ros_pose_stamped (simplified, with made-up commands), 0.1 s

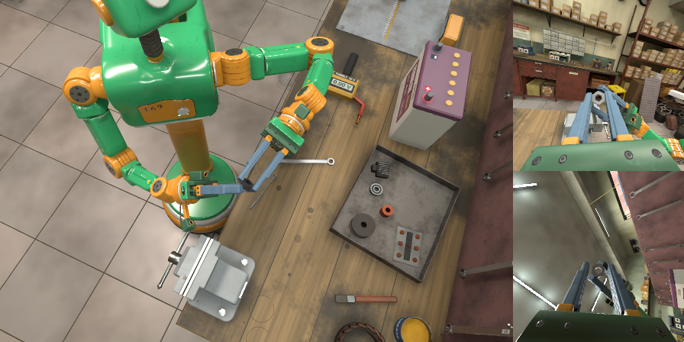R 398 146 295, 32 77 55, -23 63 -74, 35. L 388 162 308, 69 -72 -7, -67 -68 31, 24. Camera 636 104 964, -37 10 -92, 19 98 4
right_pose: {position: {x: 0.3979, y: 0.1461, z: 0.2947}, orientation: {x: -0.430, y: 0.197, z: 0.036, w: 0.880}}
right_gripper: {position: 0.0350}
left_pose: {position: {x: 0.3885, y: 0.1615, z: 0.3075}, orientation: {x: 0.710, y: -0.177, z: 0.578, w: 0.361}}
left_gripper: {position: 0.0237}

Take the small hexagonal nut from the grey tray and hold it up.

right_pose: {position: {x: 0.3977, y: 0.1460, z: 0.2947}, orientation: {x: -0.430, y: 0.197, z: 0.036, w: 0.880}}
left_pose: {position: {x: 0.3885, y: 0.1614, z: 0.3076}, orientation: {x: 0.710, y: -0.177, z: 0.578, w: 0.361}}
left_gripper: {position: 0.0000}
